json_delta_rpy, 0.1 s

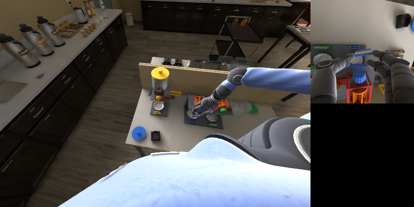R 408 -453 220, 4 20 -98, 42 89 20, 42, tips 0 -34 176, 15 38 179, -15 24 177. Base. Head -15 56. Camera 121 -28 929, 54 -14 -83, -26 -97 -1

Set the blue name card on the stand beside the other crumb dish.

{"arm": {"position": {"x": -1.3, "y": -2.0, "z": -20.8}, "rotation": {"roll": -2.3, "pitch": -2.7, "yaw": -2.1}, "grip": 0.18}}
